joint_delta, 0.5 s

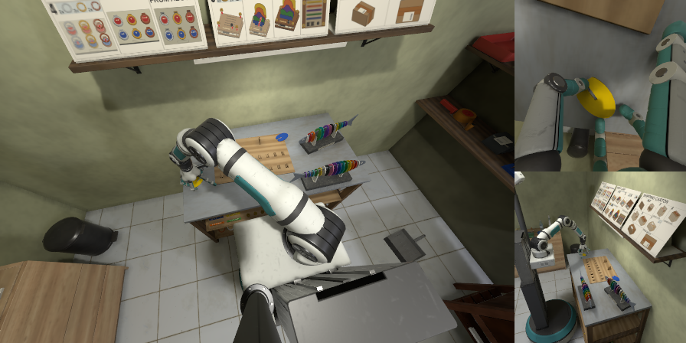R joints -40 64 77 2 40 -98, 535 404 15, -1 1 -100, -72 69 2, 67, tips 0 -41 147, 112 -36 130, 25 33 147, -25 33 147, -113 -37 129. Torso joints 766. Base. Head -14 59. Camera 8 173 896, 50 -13 -86, -24 -97 0

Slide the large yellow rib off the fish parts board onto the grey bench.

R482483542505480302499t500501500i502499498m500501500r500500500l500500500 B500500500
